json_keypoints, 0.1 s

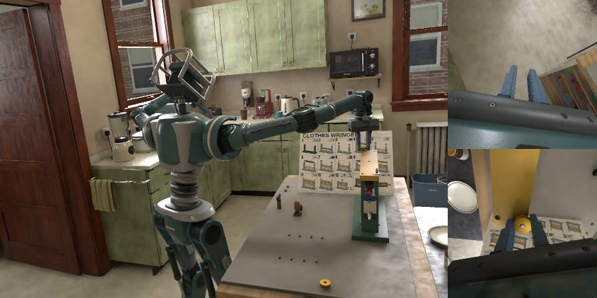R 472 -596 260, 0 0 -100, -68 73 0, 27. L 531 392 386, 63 -16 -76, -25 -97 0, 20. Base. Camera -950 -1201 655, 69 69 -23, 69 -72 -10
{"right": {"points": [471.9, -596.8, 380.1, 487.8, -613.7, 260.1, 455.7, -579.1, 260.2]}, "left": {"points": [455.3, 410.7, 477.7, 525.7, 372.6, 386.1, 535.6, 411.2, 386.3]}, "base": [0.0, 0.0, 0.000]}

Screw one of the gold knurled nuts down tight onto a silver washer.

{"right": {"points": [472.8, -595.7, 380.2, 482.0, -614.0, 260.2, 463.0, -577.4, 260.2]}, "left": {"points": [455.6, 410.8, 477.4, 526.0, 372.7, 385.8, 535.9, 411.3, 386.0]}, "base": [-0.1, -0.1, 0.000]}
